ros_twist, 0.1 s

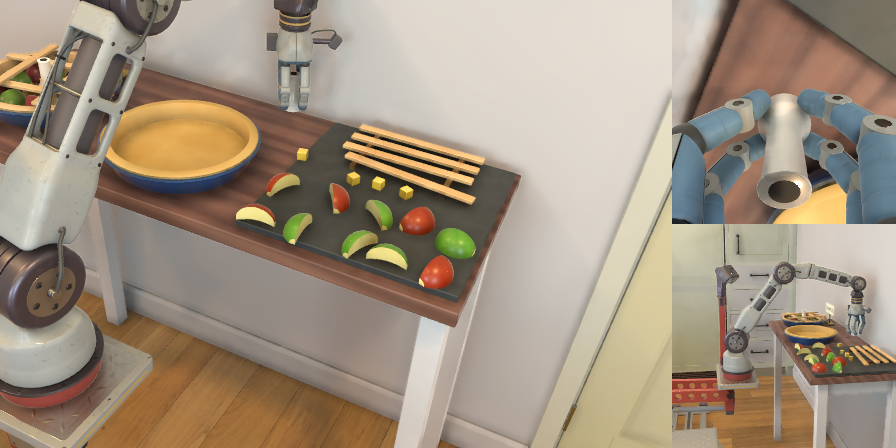R 927 -110 69, 0 0 -100, -85 -53 0, 18, tips 19 -17 146, 18 18 146, -18 18 147, -18 -17 146. Base. Camera -177 -669 683, 75 30 -60, 42 -91 7

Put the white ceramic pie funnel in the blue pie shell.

twist: {linear: {x: -0.128, y: 0.076, z: 0.029}, angular: {x: 0.00, y: 0.00, z: 0.63}}
gripper: {position: 0.003}
thumb: {thumb_x: 0.000, thumb_y: 0.000, thumb_z: 0.000}
index: {index_x: 0.000, index_y: 0.000, index_z: 0.000}
middle: {middle_x: 0.000, middle_y: 0.000, middle_z: 0.000}
ring: {ring_x: 0.000, ring_y: 0.000, ring_z: 0.000}
cmd_vel: {linear: {x: 0.000, y: 0.000}, angular: {z: 0.00}}
